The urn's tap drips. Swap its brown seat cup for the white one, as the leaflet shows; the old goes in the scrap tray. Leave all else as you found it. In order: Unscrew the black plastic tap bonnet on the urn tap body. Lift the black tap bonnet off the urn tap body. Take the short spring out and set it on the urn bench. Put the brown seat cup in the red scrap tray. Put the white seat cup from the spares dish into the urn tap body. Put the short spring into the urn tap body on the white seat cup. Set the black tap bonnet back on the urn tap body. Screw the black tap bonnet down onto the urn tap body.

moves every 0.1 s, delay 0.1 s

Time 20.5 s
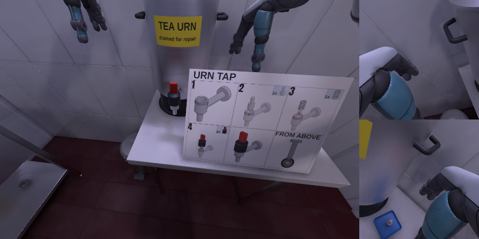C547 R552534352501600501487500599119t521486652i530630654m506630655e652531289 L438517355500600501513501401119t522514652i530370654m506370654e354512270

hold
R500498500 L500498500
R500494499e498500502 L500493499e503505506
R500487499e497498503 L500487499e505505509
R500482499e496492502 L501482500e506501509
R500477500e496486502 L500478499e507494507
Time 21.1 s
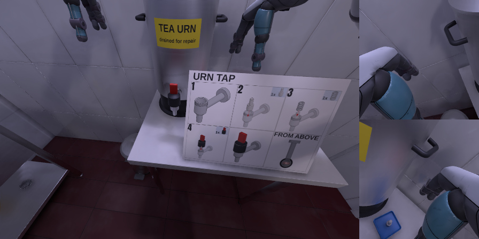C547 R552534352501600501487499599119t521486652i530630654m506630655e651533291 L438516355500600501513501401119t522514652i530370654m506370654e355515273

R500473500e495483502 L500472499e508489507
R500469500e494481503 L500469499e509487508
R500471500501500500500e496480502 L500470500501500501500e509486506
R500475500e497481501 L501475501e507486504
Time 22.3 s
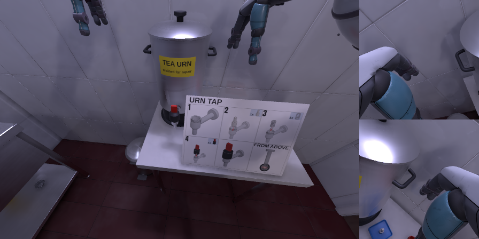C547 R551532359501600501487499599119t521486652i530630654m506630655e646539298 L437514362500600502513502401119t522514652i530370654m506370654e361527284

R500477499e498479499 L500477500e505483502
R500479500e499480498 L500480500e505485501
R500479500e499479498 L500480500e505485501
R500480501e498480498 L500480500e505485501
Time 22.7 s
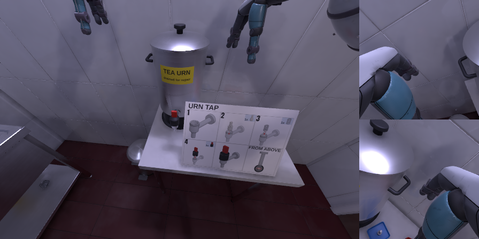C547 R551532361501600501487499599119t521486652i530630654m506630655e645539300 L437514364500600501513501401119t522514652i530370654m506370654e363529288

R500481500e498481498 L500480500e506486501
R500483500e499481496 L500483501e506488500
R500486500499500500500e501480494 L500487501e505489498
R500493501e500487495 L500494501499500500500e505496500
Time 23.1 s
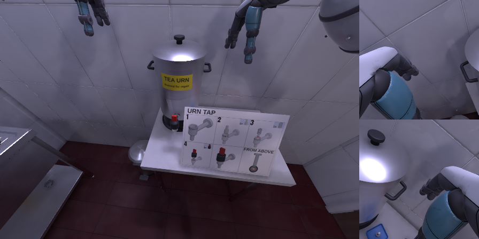C547 R550534365501600502487499599119t521486652i530630654m506630655e644540302 L436516368500600502513502401119t522514652i530370654m506370654e365534291

R500500501e500497498 L500501501e505504503
L500503502
R500500501
hold
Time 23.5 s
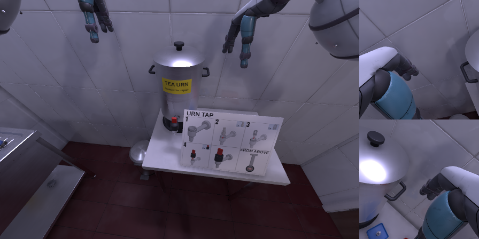C547 R550538367501600500487500599119t521486652i530630654m506630655e644543303 L436521370500600500513500401119t522514652i530370654m506370654e366539293

R500498499
hold
B500499500
B499496500
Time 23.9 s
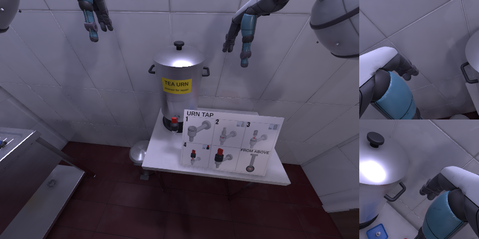C547 R550537367501600501487500599119t521486652i530630654m506630655e644543303 L436520370500600501513501401119t522514652i530370654m506370654e366538293

B498492500
B497487500
B496483500
B495479500
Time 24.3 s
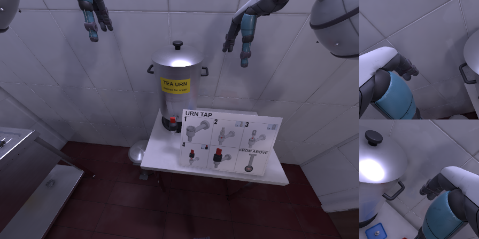C547 R550537367501600501487500599119t521486652i530630654m506630655e645543303 L436520370500600501513501401119t522514652i530370654m506370654e367538293

B494475500
B493471500
B492469500
B492466500
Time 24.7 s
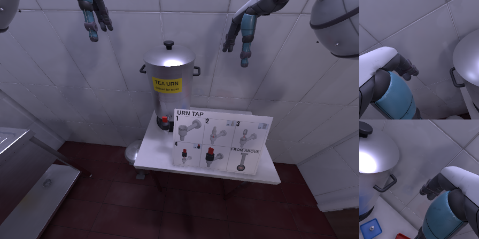C547 R550537367501600501487500599119t521486652i530630654m506630655e646543303 L436520370500600501513501401119t522514652i530370654m506370654e368538293

B491464500
B491462500
B490460500
B490459500
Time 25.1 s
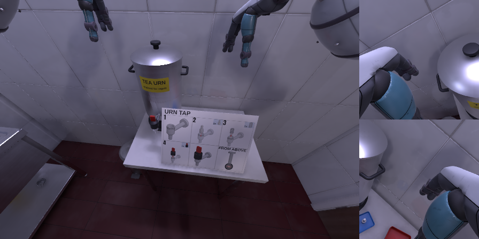C547 R550537367501600501487500599119t521486652i530630654m506630655e644543303 L436520370500600501513501401119t522514652i530370654m506370654e366538293

B490459501
B491459501
B491459500
B490460500
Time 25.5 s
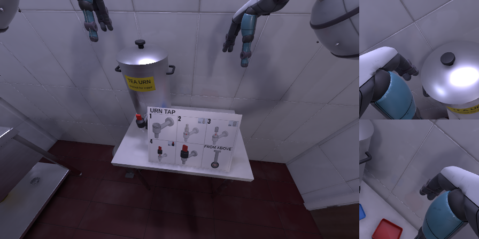C547 R550537367501600501487499599119t521486652i530630654m506630655e644543303 L436519370500600501513501401119t522514652i530370654m506370654e365538293

B490461500
B491463500
B492465500
B492468500
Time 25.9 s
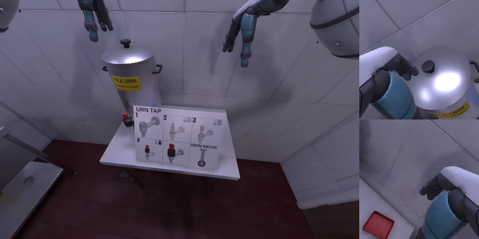C547 R550537367501600501487499599119t521486652i530630654m506630655e645543303 L436519370500600501513501401119t522514652i530370654m506370654e367538293

B493471500
B494475500
B495478500
B496482500
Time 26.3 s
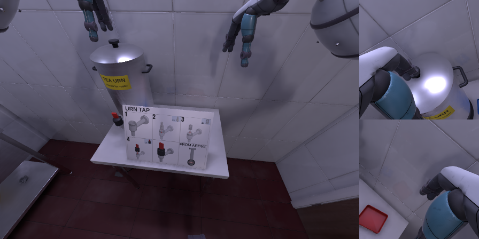C547 R550537367501600501487499599119t521486652i530630654m506630655e644543303 L436519370500600501513501401119t522514652i530370654m506370654e365538293

B497486500
B498491500
B498495500
hold
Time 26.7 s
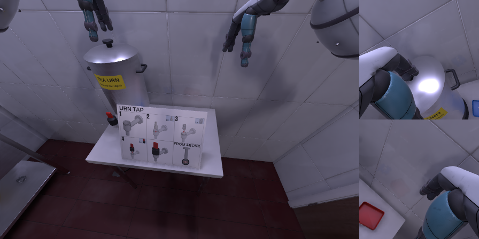C547 R550537367501600501487499599119t521486652i530630654m506630655e643543303 L436519370500600501513501401119t522514652i530370654m506370654e365538293

hold
hold
hold
hold
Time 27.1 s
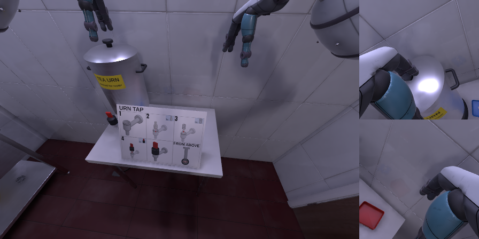C547 R550537367501600501487499599119t521486652i530630654m506630655e644543303 L436519370500600501513501401119t522514652i530370654m506370654e366538293

hold
hold
hold
hold
R499500500
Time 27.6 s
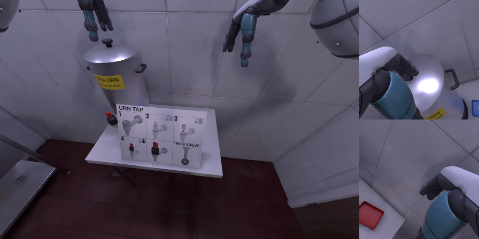C547 R550537367501600501487499599119t521486652i530630654m506630655e644543303 L436519370500600501513501401119t522514652i530370654m506370654e366538293

R498501499499500501500
R496502498499500503500
R493503497498499505500e504500496
R490504495497499507500e503499496
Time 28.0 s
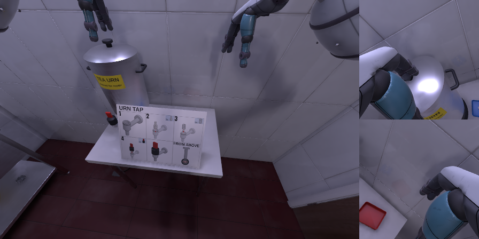C547 R549538366498600500487500599119t521486652i530630654m506630655e644543303 L436519370500600501513501401119t522514652i530370654m506370654e366538293

R488504494496499509500e504499495
R485505492495500511500e505501494
R483505491494500512500e507502493
R481503489493500514500e506501493
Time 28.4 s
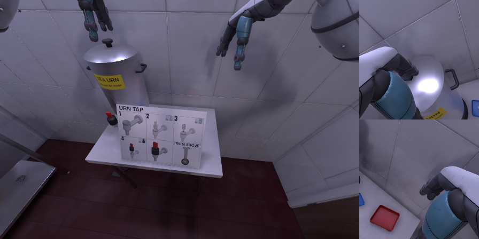C547 R542540362484598492485505599119t521486652i530630654m506630655e646543301 L436519370500600501513501401119t522514652i530370654m506370654e366538293

R479503487491500516500e508502491
R478500484489501518500e508501490
R477499483487502520500e509502489
R476496482486503522500e509501488
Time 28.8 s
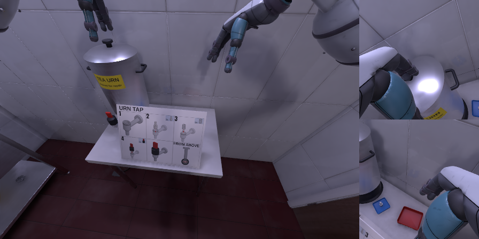C547 R532540356461590479484516597119t521486652i530630654m506630655e649543298 L436520370500600501513501401119t522514652i530370654m506370654e366538293

R475494481484503523500e510501487
R476488480482504525500e510500486
R477484481479506526500e510501486
R480479482476507527500e511502485
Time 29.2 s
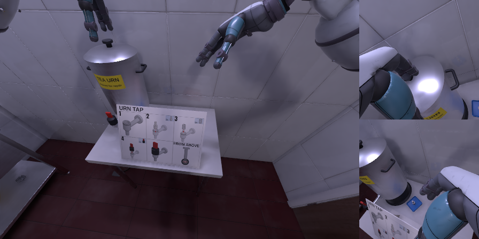C547 R521535347434565463482534592119t521486652i530630654m506630655e653543293 L436520370500600501513501401119t522514652i530370654m506370654e366538293

R482474485474508528500e511500484
R486471489472510529500e510499483
R490466494469511529500e512501482
R495465499466512530500e510499482
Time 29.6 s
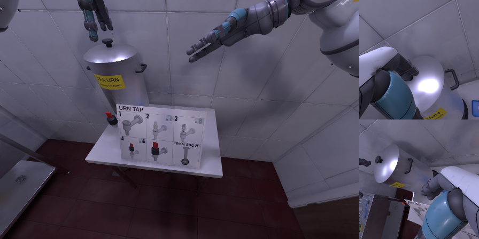C547 R514521342412518457475559577119t521486652i530630654m506630655e657543286 L436519370500600501513501401119t522514652i530370654m506370654e366538293

R501464506464512530500e511500481
R508463514462513531500e511499480
R514467522460514531500e511499480
R521471530458515531500e511500480
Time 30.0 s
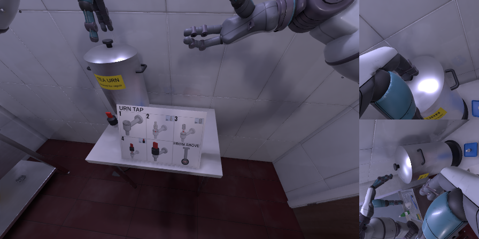C547 R515507346408469474460576551119t521486652i530630654m506630655e660543281 L436520370500600501513501401119t522514652i530370654m506370654e366538293

R527475535457515530500e510497480
R529483535457515530500e510495480
R523488526463514526500e508488482
R511496512472510519500e506488487
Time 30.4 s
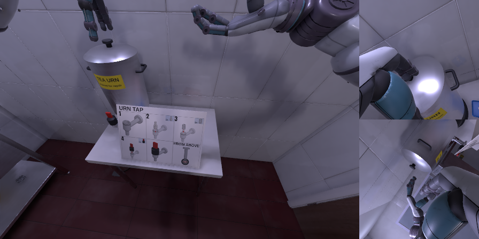C547 R526495361429433523435574516119t521486652i530630654m506630655e664542273 L436519370500600501513501401119t522514652i530370654m506370654e366538293

R501496501482506512500e504488492
R498500497485505510500e503489494
R499498500482505512500
R502494507473506518500
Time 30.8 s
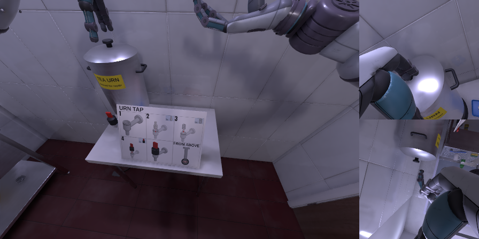C547 R528494364446431548423563503119t521486652i530630654m506630654e666537270 L436520370500600501513501401119t522514652i530370654m506370654e366538293

R505494514463507525500
R506497519457508530500
R505503518456508532500
R503510515457507531500e493491514
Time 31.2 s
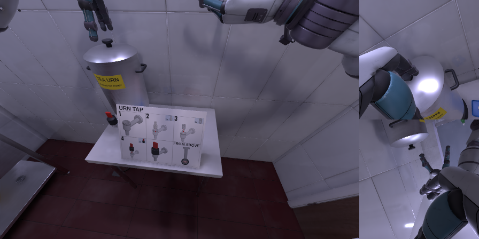C547 R531494371474452584405529488119t521486652i530630654m506630654e665532271 L436519370500600501513501401119t522514652i530370654m506370654e366538293

R502516510457507530500e493490513
R501519504458508528500e493487512
R498525498459509526500e494487512
R497526493462510524500e494487511
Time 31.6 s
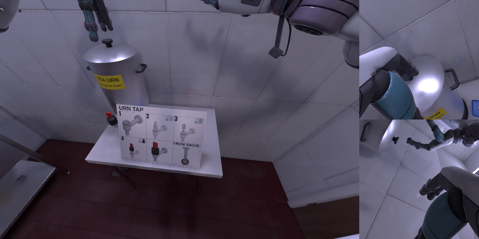C547 R533504375497509599403478499119t521486652i530630654m506630654e661528278 L436519370500600501513501401119t522514652i530370654m506370654e366538293

R497529489463511522500e494489511
R496528485464512521500e494490512
R496529482465512519500e493491512
R495529479466512517500e493491512
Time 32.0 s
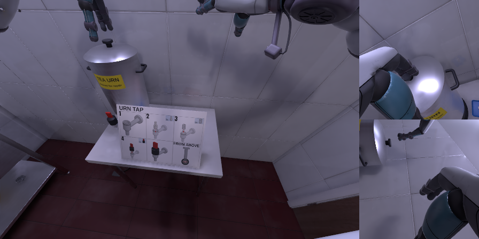C547 R532517370502552586413458527119t521486652i530630654m506630654e659525281 L436520370500600501513501401119t522514652i530370654m506370654e366538293

R496526477468513514500e493490510 Le499498499
R496523476471513512500e492489510
R496522475473512510500
R496518475475512509500
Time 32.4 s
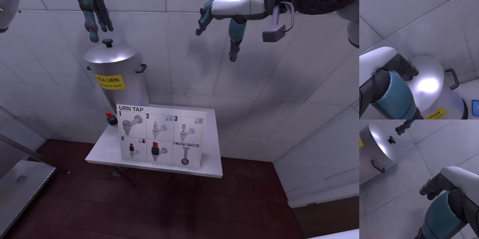C547 R531529359502583556429461559119t521486652i530630654m506630654e656521285 L436520370500600501513501401119t522514652i530370654m506370654e365538293

R497517475477512507500
R498514476479511505500
R499512477481510503500
R500510479483509502500
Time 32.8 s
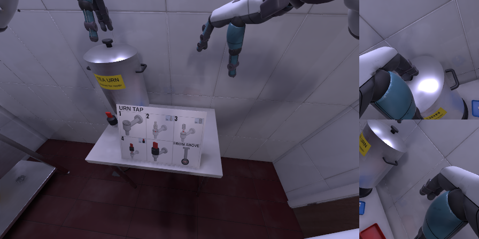C547 R530536347500597525445479581119t521486652i530630654m506630654e653518289 L436519370500600501513501401119t522514652i530370654m506370654e365538293

R500509481486509502500
R501507483488508501500
R501505485490507501500
R501503487491505500500
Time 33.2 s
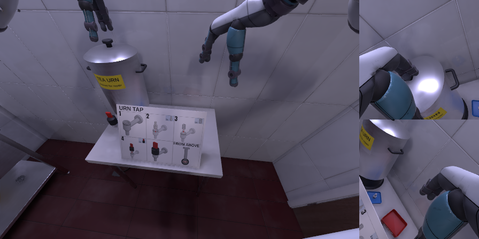C547 R530540339500600508456493589119t521486652i530630654m506630654e652517291 L436520370500600501513501401119t522514652i530370654m506370654e365538293

R500503490493504500500
R500502493495503500500
hold
R500500499
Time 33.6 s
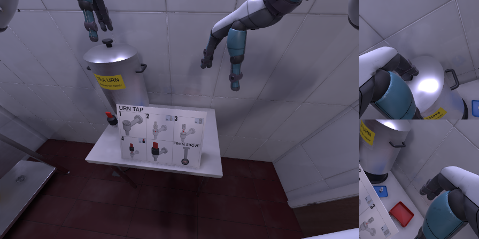C547 R530541335500600500460499591119t521486652i530630654m506630654e651516292 L436520370500600501513501401119t522514652i530370654m506370654e365538293

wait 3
Ri501500500
Ri502500500m502500500
Ri503500500m503500500
hold
hold
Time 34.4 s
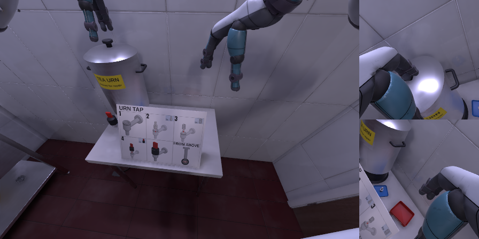C547 R530541335500600500460500591119t521486652i533629654m508630654e651516292 L436520370500600501513501401119t522514652i530370654m506370654e365538293

hold
hold
Ri501500500
hold
Li501500500
Li502500500m501500500
Li503500500m503500500
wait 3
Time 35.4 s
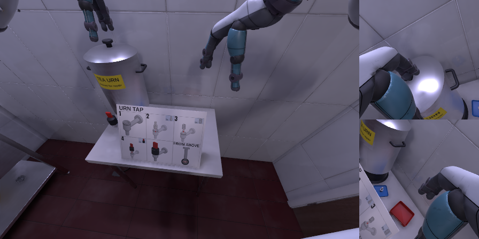C547 R530541335500600500460500591119t521486652i534629654m509630654e651516292 L436520370500600501513501401119t522514652i533371654m509370654e365538293

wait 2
R490507498t500503501i500494501m500497500 L495501489500502500500t500497501i501506501m500503500e487494487
R479514496t500506501i500491501m500493500 L489502477500504500500t500494501i501509501m500507500e473485471
R470519495501500500500t500509501i500489500m500490500 L482502465500505500500t500491501i500511500m500510500e461479455
R466519494t500510501i500490500m500490500 L478502458500506499500t500490500i500510500m500510500e462481450
R466521494t500510500i500490500m500490500 L477505456500507499500t500490500i500510500m500510500e465496451
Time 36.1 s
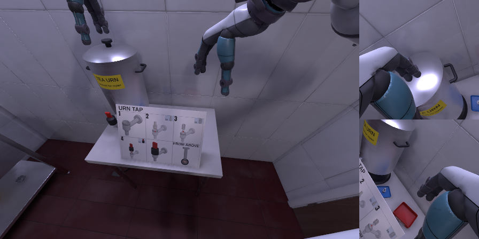C547 R524545334499600501460499592108t522493653i534619655m509623654e646515297 L433520362499600501508501400109t522507653i534380655m509377654e356532283

R467521495501500500500t500510500i500490500m500490500 L479509458500508499500t500490500i500510500m500510500e470506454
R469522496501500501500t500510500i500489500m500489500 L479519463499509499500t500490500i500511500m500511500
R468520496t500510500i500489500m500489500e473498526 L479525469499509499500t500489500i500511500m500511500
R468521495501500501500t500511500i500489500m500489500e471498526 L480535477499509499500t500489500i500511500m500511500
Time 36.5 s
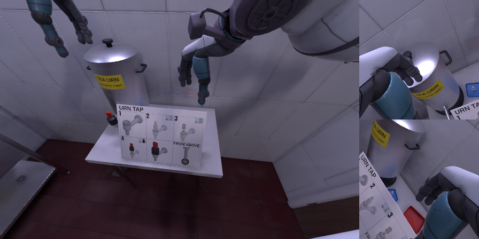C547 R509554332499600502460498592079t522507653i534604655m509608654e633515311 L423525344500600501496501400079t522493653i534396655m509392654e342535259

R467521494t500510500i500490500m501489500 L483541485499509499500t500489500i500505500m500511500
R468522494501500500500t500509500i500490500m501489500 L485546494499508499500t500496500i500504500m500505500
R468521496t500509500i500495500m500489500 L488545501499507500500t500497500m500504500e489513467
R468521496501500501500t500509500i500495500m500495500 L490548505499507500500t500497500e492510471
